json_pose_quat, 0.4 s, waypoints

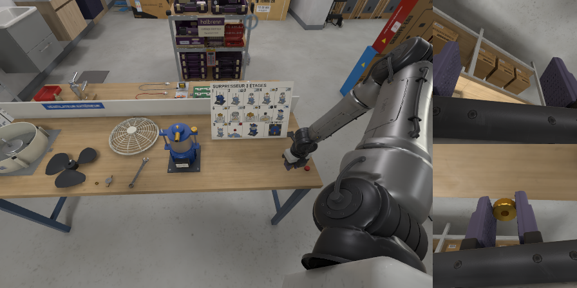R 102 -599 99, -1 -1 -100, -74 -68 1, 25. L 580 193 589, 1 -2 -100, -56 -83 1, 94. Base. Head -62 52. Camera 195 -66 803, 29 -54 -79, -88 -47 0
{"right": {"position": [0.102, -0.599, 0.099], "rotation": [0.004, 0.916, -0.401, -0.002], "gripper": 0.025}, "left": {"position": [0.580, 0.193, 0.589], "rotation": [0.009, 0.957, -0.290, 0.010], "gripper": 0.094}, "base": [0.000, 0.000, 0.000], "head": [-1.086, 0.912]}

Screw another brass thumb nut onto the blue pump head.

{"right": {"position": [0.191, -0.564, 0.136], "rotation": [0.002, 0.995, -0.097, 0.000], "gripper": 0.000}}
